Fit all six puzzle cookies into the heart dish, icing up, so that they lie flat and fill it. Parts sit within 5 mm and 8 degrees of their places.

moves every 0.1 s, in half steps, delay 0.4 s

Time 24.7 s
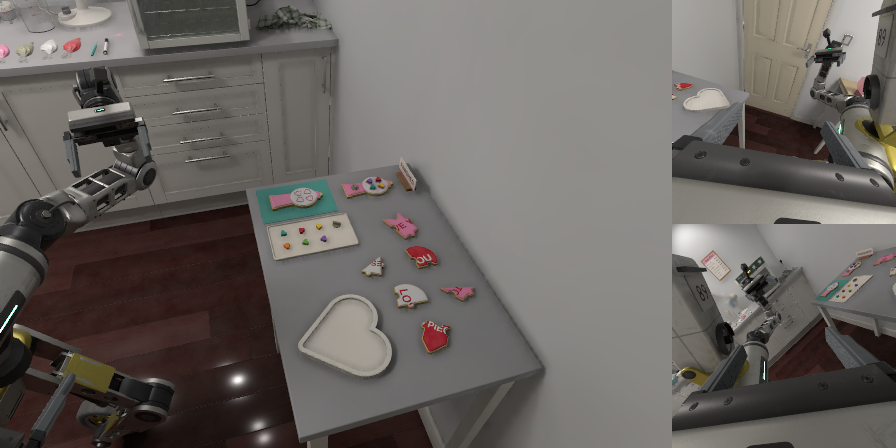C545 R411629313504518598591539489110e404690245 L407627406538526411408500461110e379682473

hold
R500496500 L500496500
R500486500e500486500 L500486500e500486500
R500474500e498474501 L500474500e502474499
R500462500e498462501 L500462500e502462499
R500452500e502452499 L500452500e497452503
R500446500e504446499 L500444500e494442506
R500450500e502452499 L500450500e497450503
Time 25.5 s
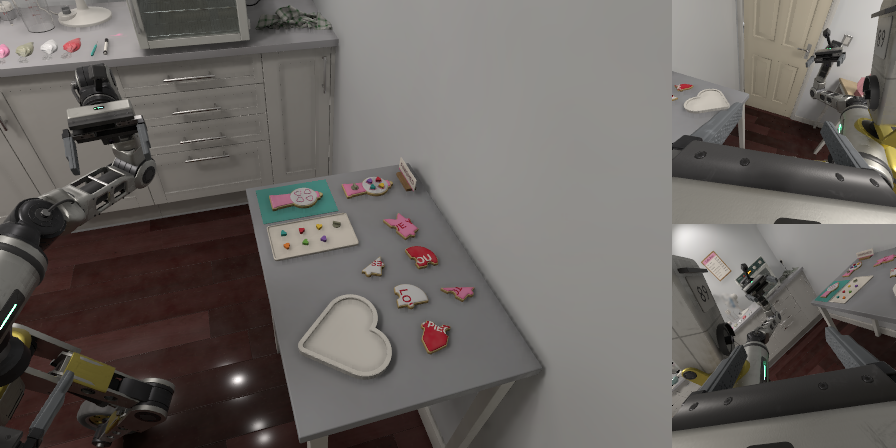C545 R411627313504518598591539489110e404688245 L407624406538526411408500461110e379680473

R500454500e500454500 L500454500e498454501
R500458500e500458500 L500458500e502458499
R500462500e500462500 L500462500e502462499
R500464500e498464501 L500464500e502466499
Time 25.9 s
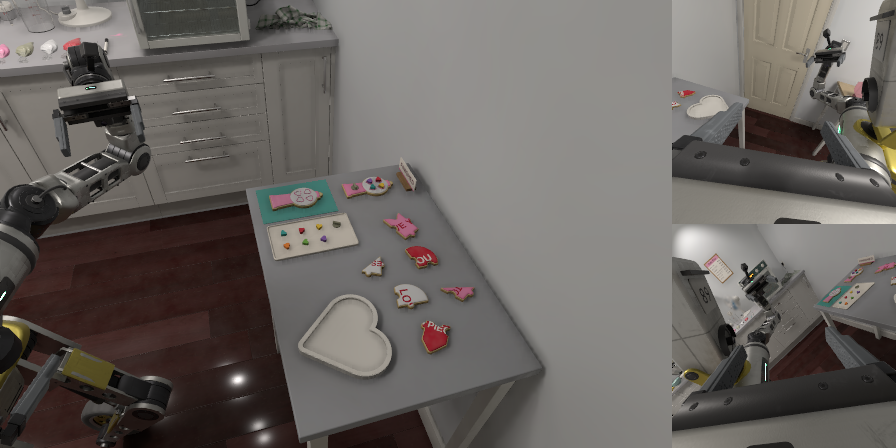C545 R411616313504518598591539489110e405678245 L407614406538526411408500461110e378670473

R500460500e500460500 L500460500e500460500
R500458500e500460500 L500458500e500458500
R500458500e500458500 L500458500e500458500
R500460500e498460501 L500460500e502460499
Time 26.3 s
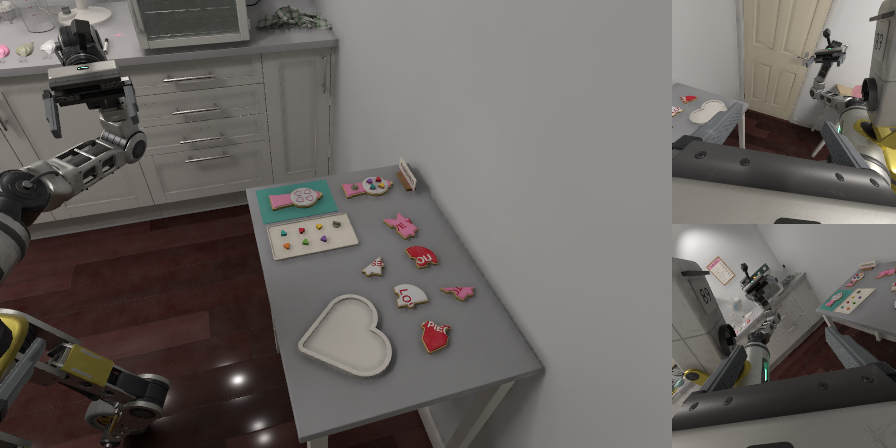C545 R411608313504518598591539489110e405669245 L407605406538526411408500461110e378661473

R500458500e500458500 L500458500e500460500
R500460500e500460500 L500460500e502462499
R500470500e496470501 L500470500e505470496
R500484500e494484502 L500484500e506486494
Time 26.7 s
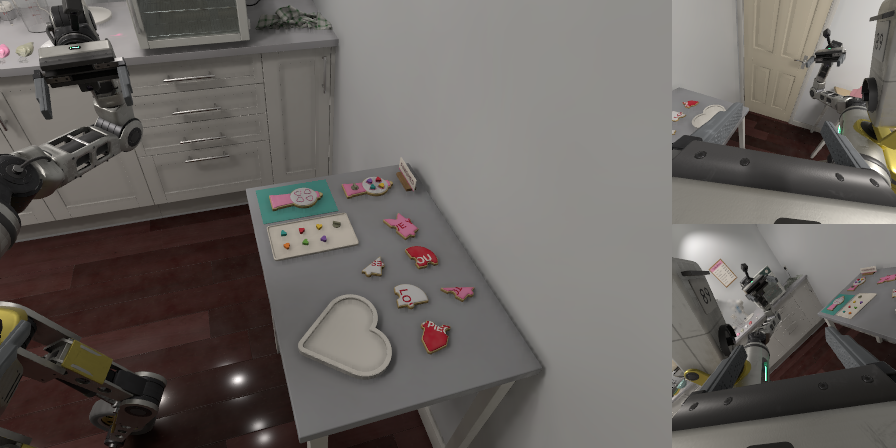C545 R411599313504518598591539489110e405660245 L407596406538526411408500461110e378652473

R500494500 L500494500
hold
hold
hold
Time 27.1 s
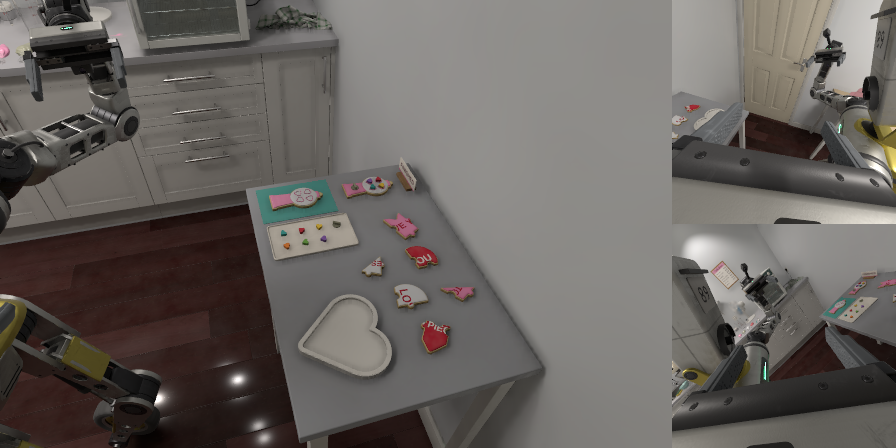C545 R411591313504518598591539489110e405652245 L407589406538527411408500461110e379644473

hold
B503500499
B513500494
B527500488
B542499482
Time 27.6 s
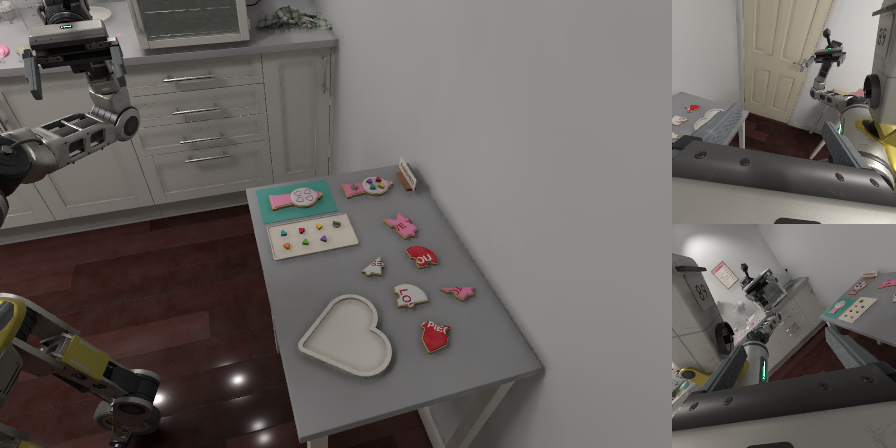C545 R411591313504518598591539489110e404652245 L407588406538526411408500461110e379644473

B553499477
B559499474
B559499474
B555498476
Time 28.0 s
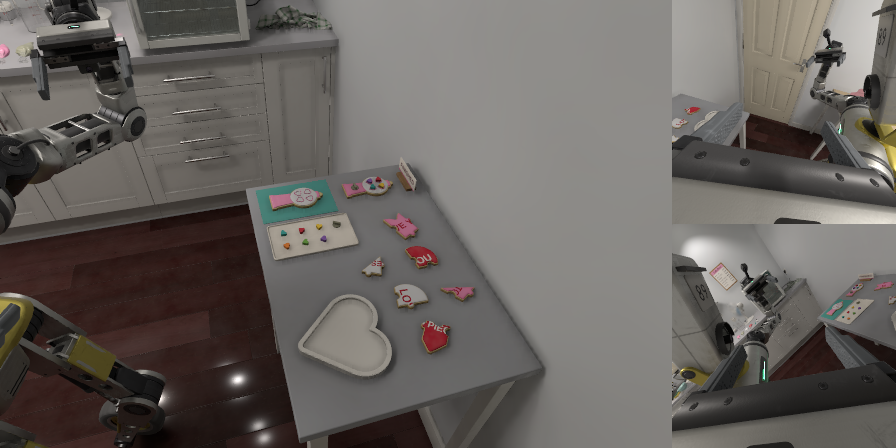C545 R415591312506518598591539487110e408651244 L412588405536526411407500463110e387644472

B547499479
L497498499 B536499484
B521500491
hold
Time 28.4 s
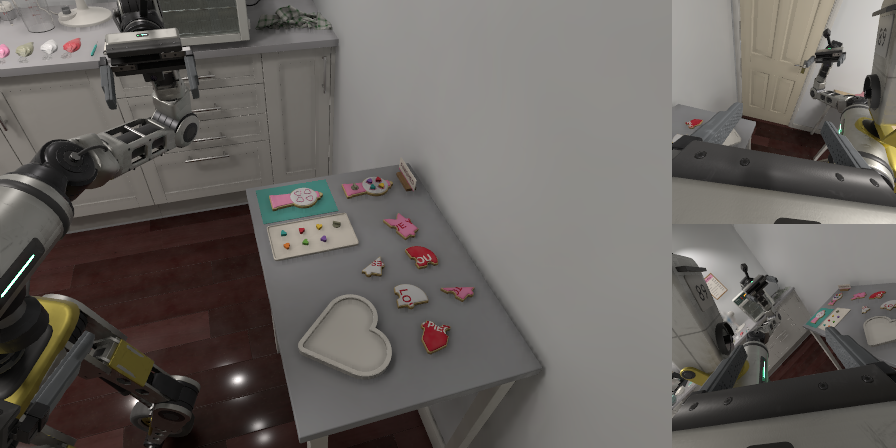C545 R437591305513518597590539481110e424651238 L441588398529526408405500469110e419644467

hold
hold
hold
hold
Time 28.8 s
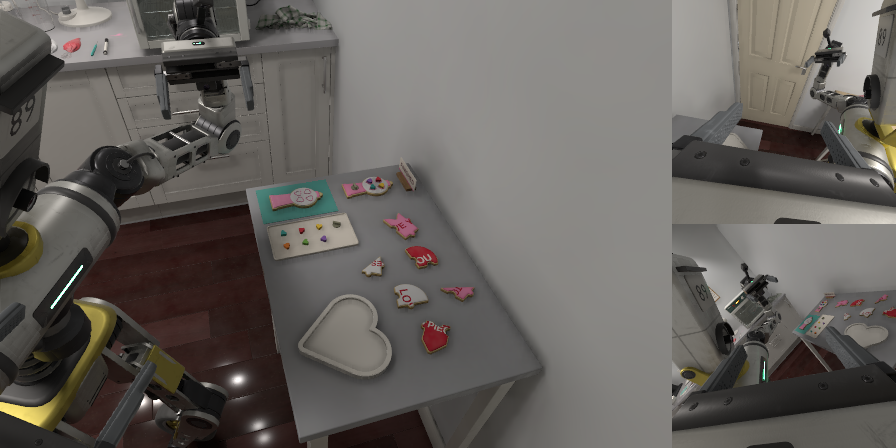C545 R451591300517518597589540476110e434651233 L460589392525527407403500474110e441643462

hold
L511508500503496501497
L525520500505492502500
L546538499511486502497
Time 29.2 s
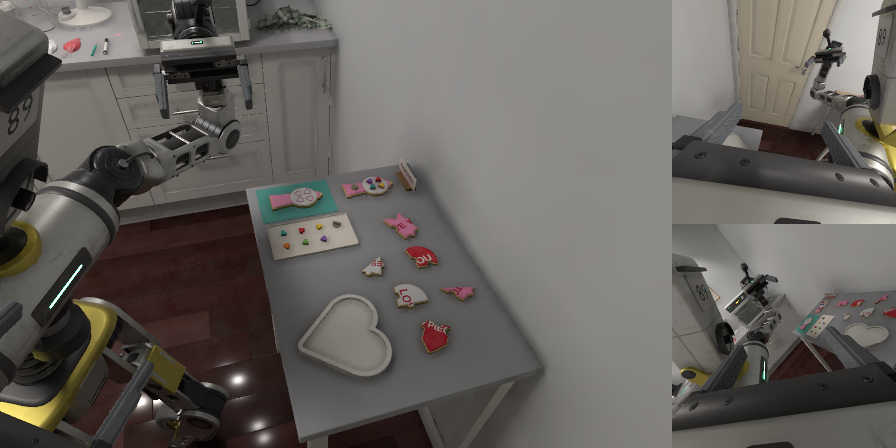C545 R450591300517518597589539477110e434651233 L459588392525526407403500474110e441643462

L563552499515480505500
L578562500517476507497
L585566500517474507500
L587568499518472509497
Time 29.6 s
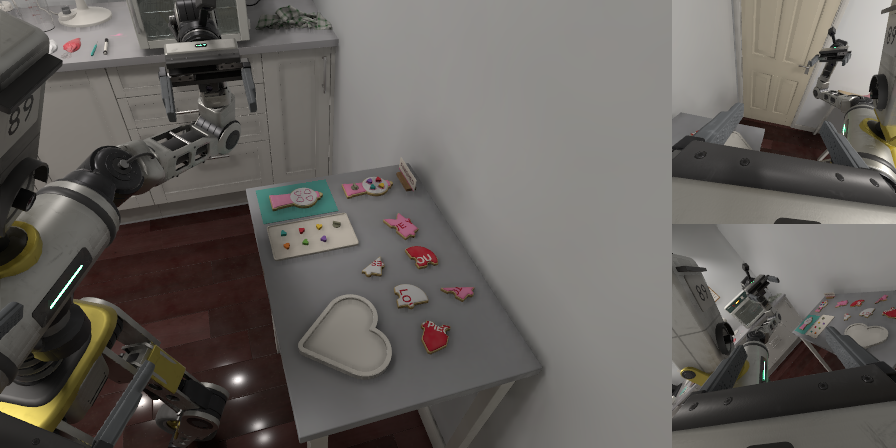C545 R450591300517518597589539476110e434651233 L462590392527528408404500471107e441644462

L587568499518470509500
L587568499516470509497
L587568499514472510500
L587568501512472511497e500474506
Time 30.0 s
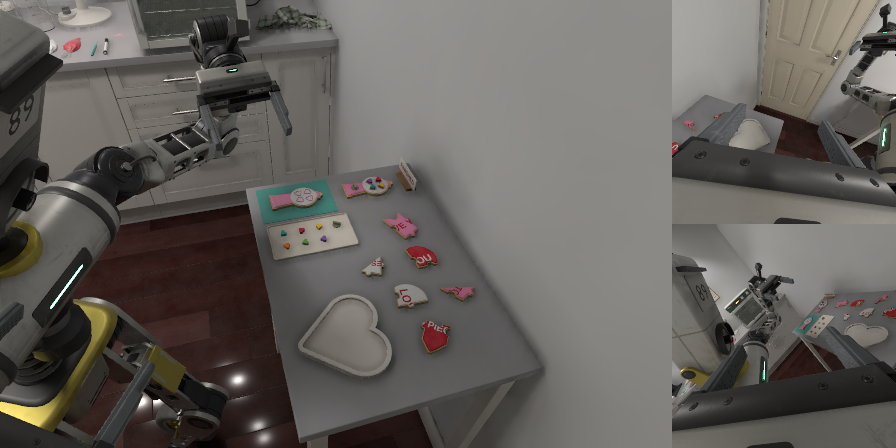C545 R450591300518518597589539476110e434651233 L477603392540540418410500456101e439647462

L587568501512472511500e518482496
L589568499512470509497e536500483
L589568499510470509500
L589568499508472510497
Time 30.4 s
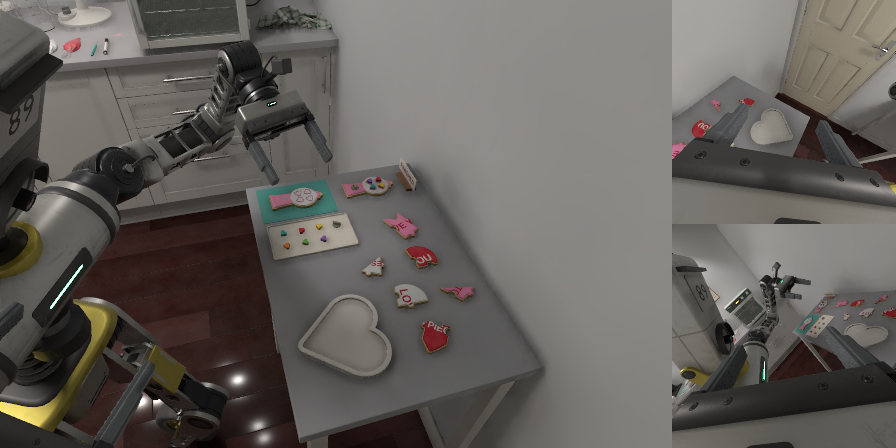C545 R450591300518518597589539476110e434651233 L496617392552552433421500439095e436643464

L589568499508472510500
L589568499505470509497
L589566499505470507500
L589568499504472505497
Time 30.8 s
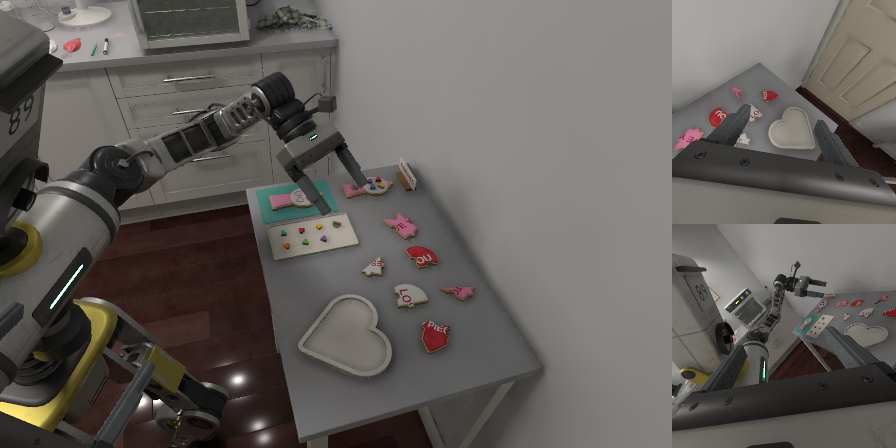C545 R450591300518518597589539476110e434651233 L515632392560562449436500424089e443643461

L589568499502472506500
L589568499501470502497
L589568499500470500500
L589570499500472500497
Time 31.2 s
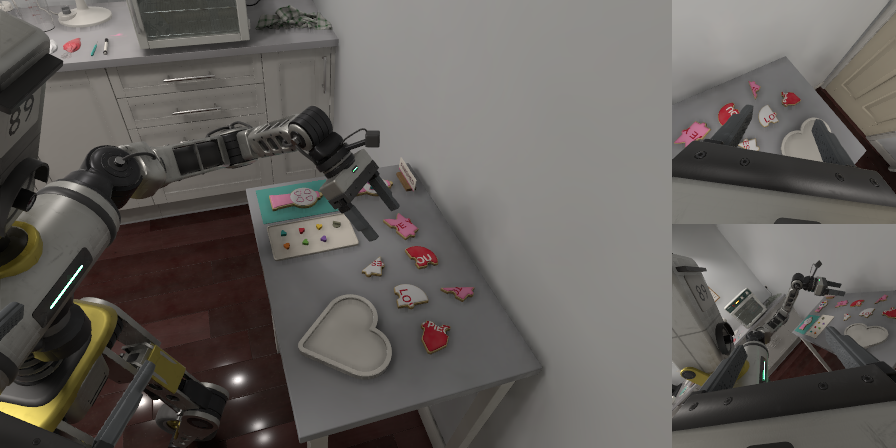C545 R450591300518518597589539476110e434651233 L533647392564568465452500412083e454649452

L586572497500472500500
L582574499500472500497
L578574498499474498500
L567572498499478498497
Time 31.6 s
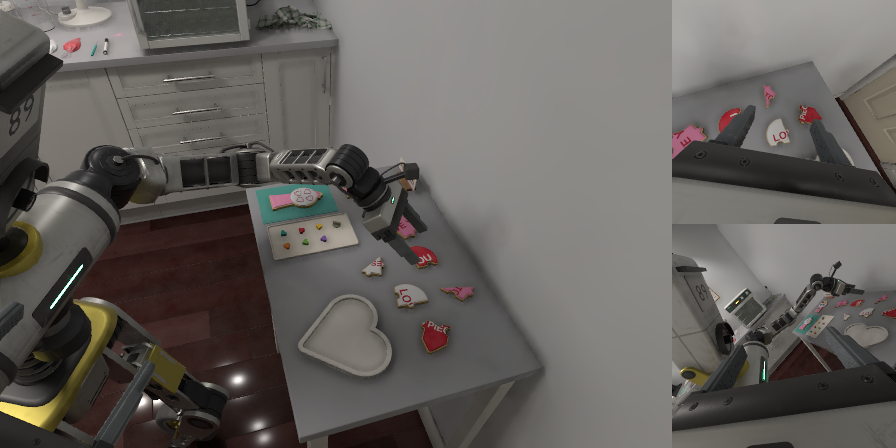C545 R450591300518518597589539476110e434651233 L552662392568570480472500404077e462654441

L554568498500482500500
L536554500500488500497
L519540500499494498500
L508522499499498498497
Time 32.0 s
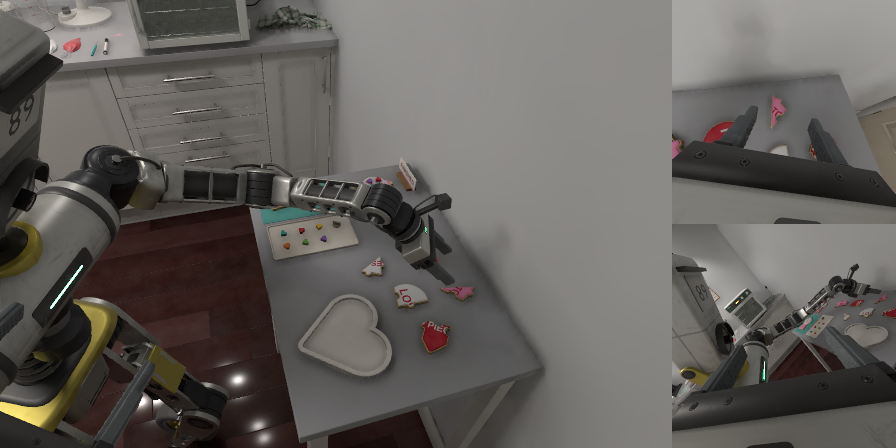C545 R450591300518518597589539476110e434651233 L569678392570571494491500400071e469658427

L504512499
L502504499498500501497
hold
L500498500500500500497
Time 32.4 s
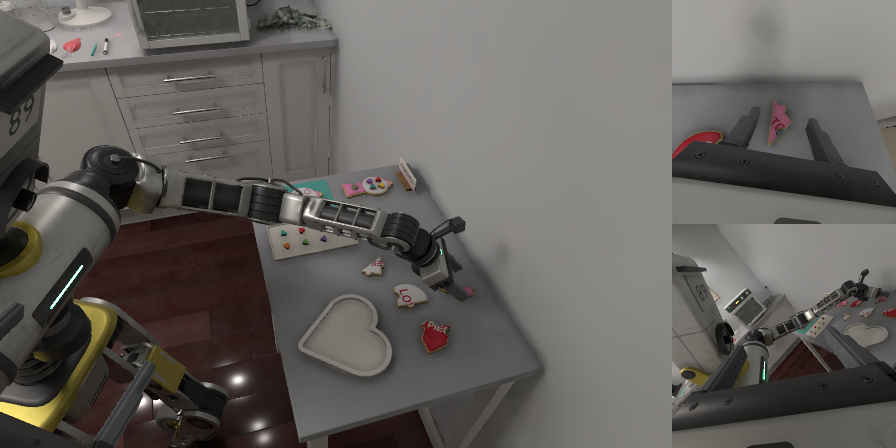C545 R450591300518518597589539476110e434651233 L577690392571571500500501400065e472659418

hold
L500500500500500500497
hold
hold
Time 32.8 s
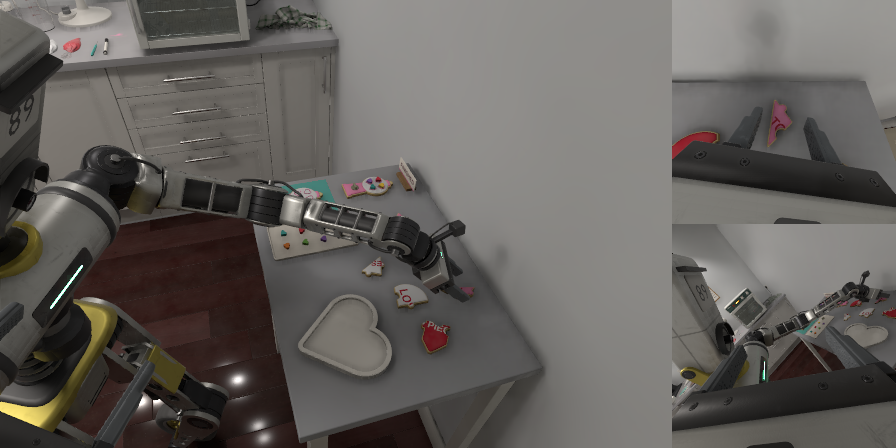C545 R450591300517518597589539476110e434651233 L578692391571571500500500400059e472659418

hold
L508504499500500500497
L515508499
L515516499500498500497e509488488
L511524500e506492492
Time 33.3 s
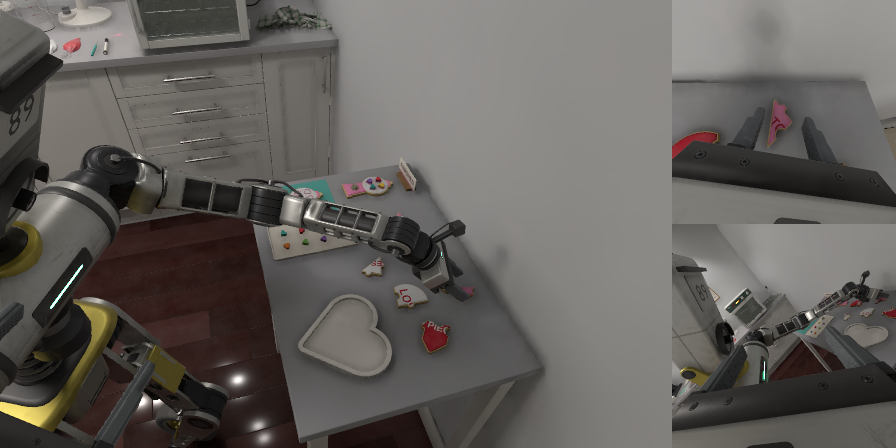C545 R450591300517518597589539476110e434651233 L578692391571571500500500400053e472659418

L507524502
L504518499
L500510500
hold
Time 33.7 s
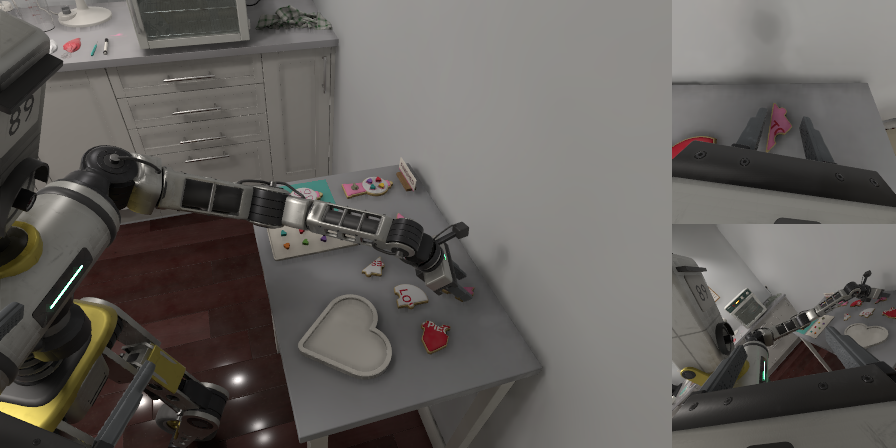C545 R450591300517518597589539476110e434651233 L580694391570571500500500400047e473657415

L500500500499500498497
L500500500
hold
L501500502500500500497
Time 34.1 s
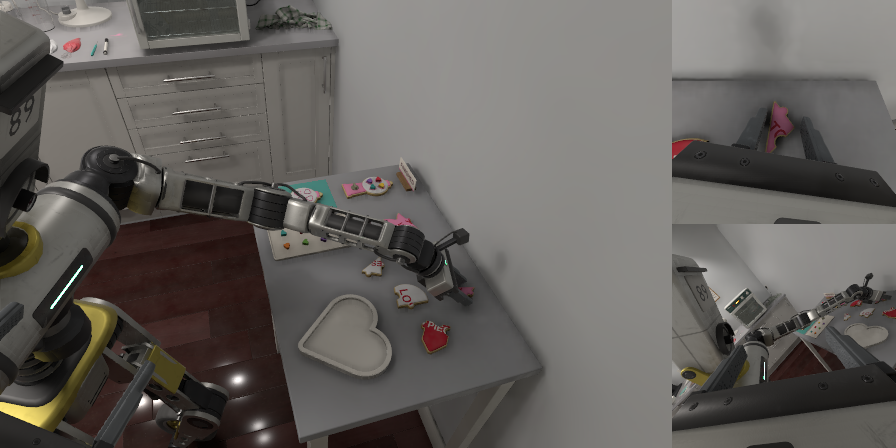C545 R450591300517518597589539476110e434651233 L581698391570571500500500400047e474658414

L500500500
L500500500500500500497
hold
L500502500501500502497
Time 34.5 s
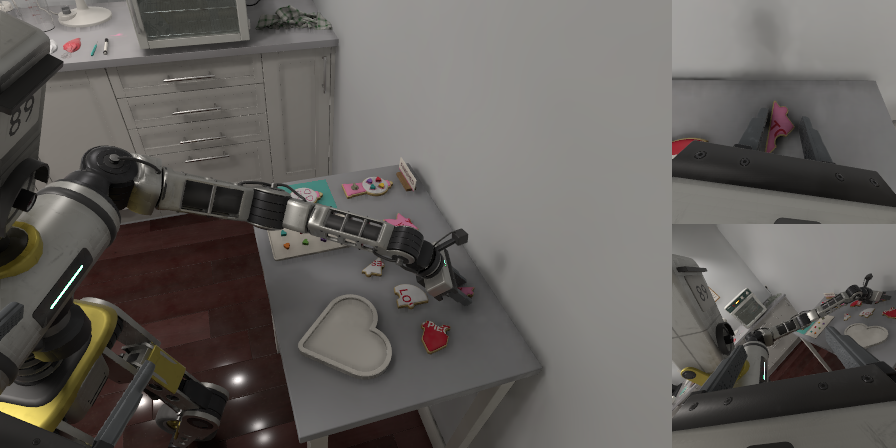C545 R450591300517518597589539476110e434651233 L581698391571570500500500400044e474658414

hold
L500500500500500500497
hold
hold
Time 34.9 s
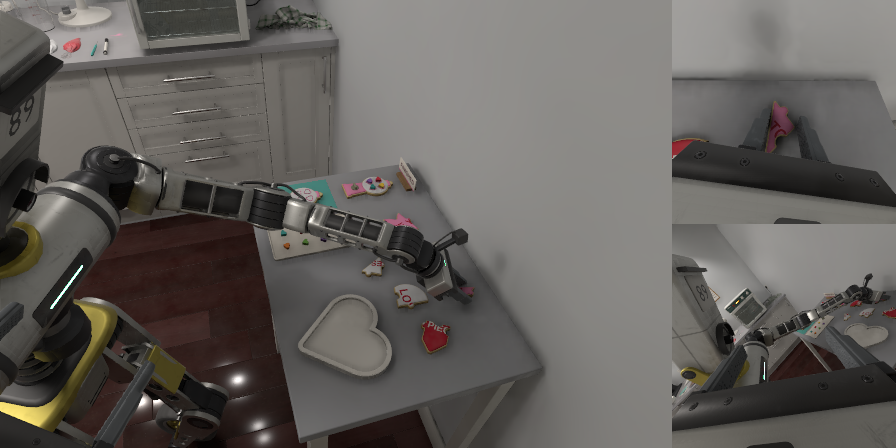C545 R450591300517518597589539476110e434651233 L581698391571570500500500400038e474658414

hold
hold
L500486500
L496470499500498500500
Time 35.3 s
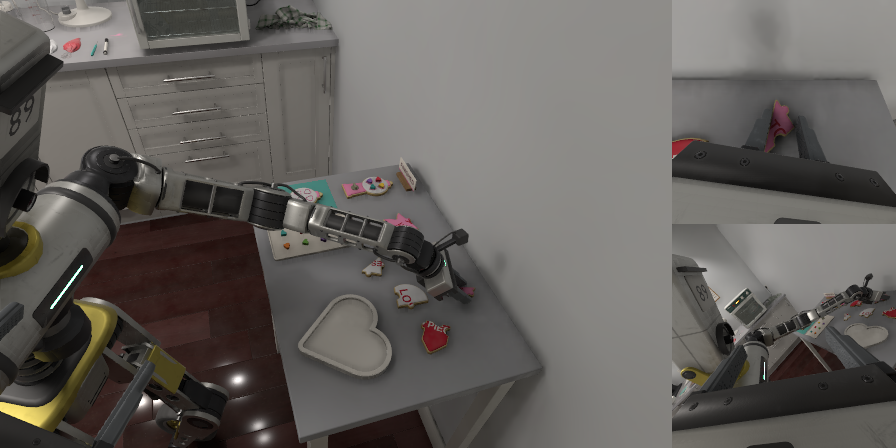C545 R450591300517518597589539476110e434651233 L581698392571571500500500400034e474658414

L484452497500488500500e501484521
L472446493500476500500e502476525
L462454488500470500500e503478520
L456470488500466500500e503486509
L454482491500462500500e506486500
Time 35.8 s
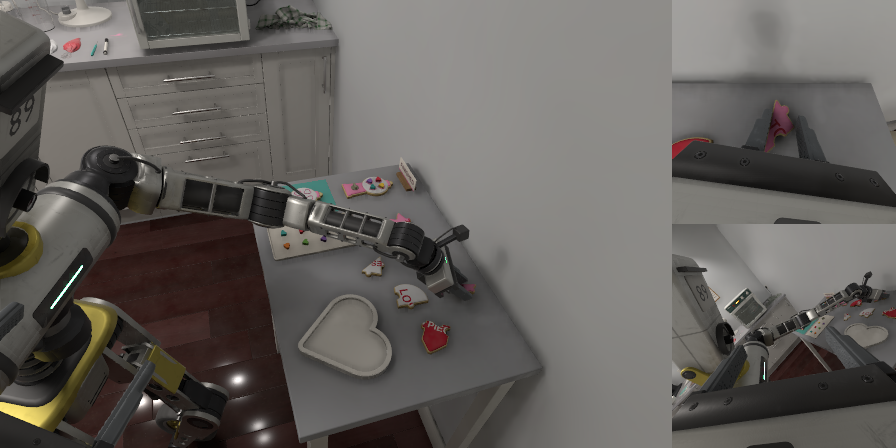C545 R450591300517518597589539476110e434651233 L580694392571571501502500400034e474657415

L454488489500462500500e510484492
L454494489500462500500e511484488
L453498487500462500500e509486484
L451498488500462500500e510486481
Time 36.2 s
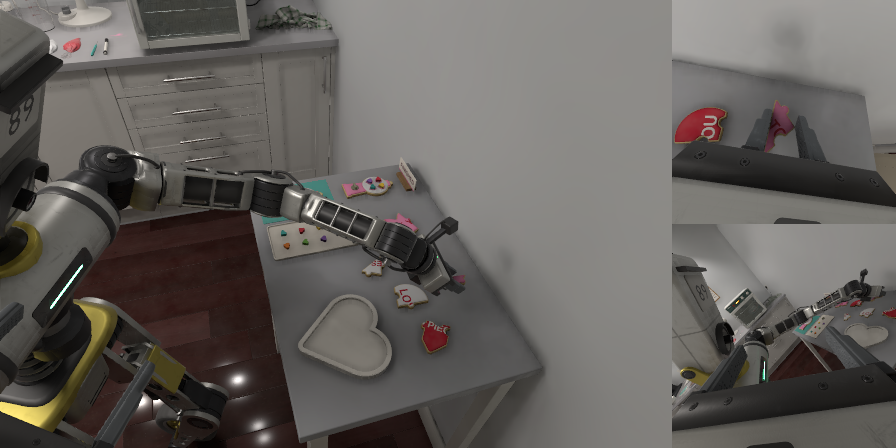C545 R450591300517518597589539476110e434651233 L572685389569570518525500403034e474653419

L449500488501462502500e510484480
L444500486499464503500e512482479
L437500484498464501500e510480481
L424500482500462500500e510474486
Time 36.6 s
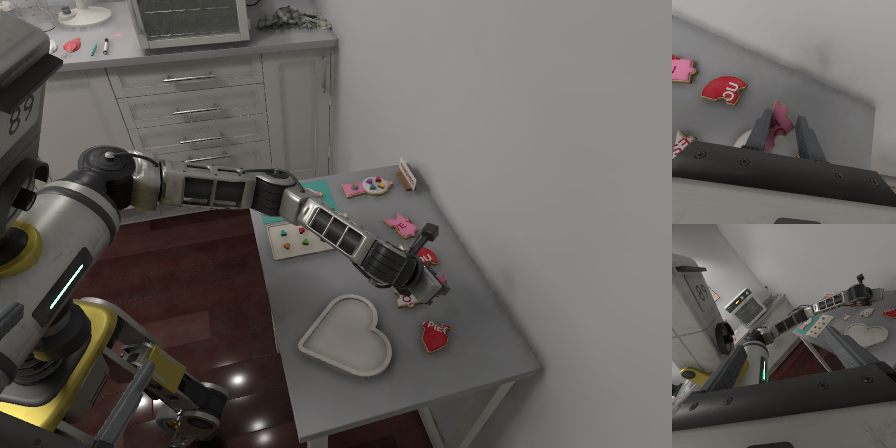C545 R450591300517518597589539476110e434651233 L562684387562570536551500414034e476650418

L414500479500464500500e512470485
L405500476501472502500e508474493
L398500476499480503500e506472500
L397504477499488503500e506466504
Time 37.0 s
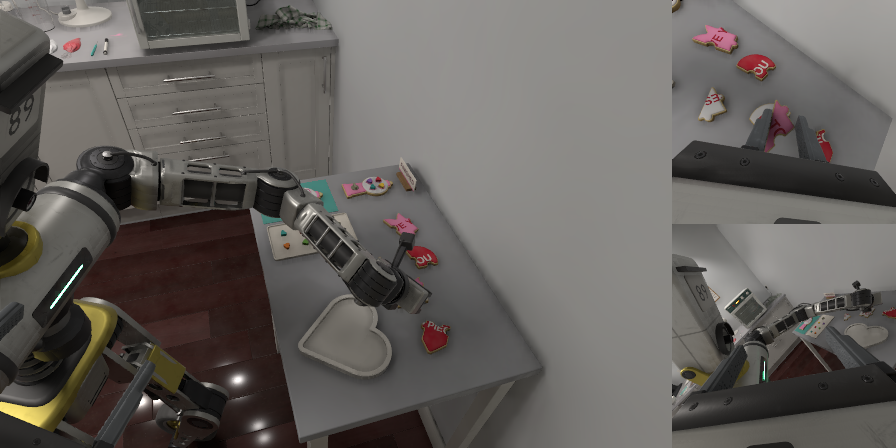C545 R450591300517518597589539476110e434651233 L549684384549571551572500431034e478646414

L398508476e506460504
L410518479e505470496
L424526484e505478490
L451532488e504486488
